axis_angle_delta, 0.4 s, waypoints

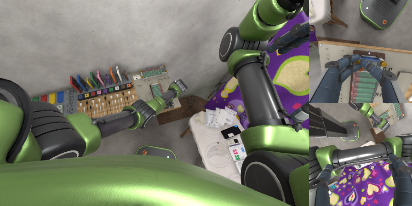R 272 -207 1622, 0 0 -100, 100 0 0, 126, tips 0 -75 146, 12 74 147, -12 74 147. L 495 -12 901, -2 0 -100, -46 89 1, 0, tips 0 7 144, 12 -10 147, -12 -5 145. Base. Head 10 66. Camera 95 9 1814, 40 7 -91, 17 -99 0

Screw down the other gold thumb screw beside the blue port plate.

right position: 0.0 0.0 0.0; index: 0.0 0.0 0.0; middle: 0.0 0.0 0.0
left position: -0.1 0.0 0.0; rotation: 0.10 -0.16 0.98 1.6; thumb: 0.0 -0.3 -0.2; index: 0.0 0.6 -0.2; middle: 0.0 0.1 0.0
base: 0.0 0.0 0.0
head: -0.1 -0.1
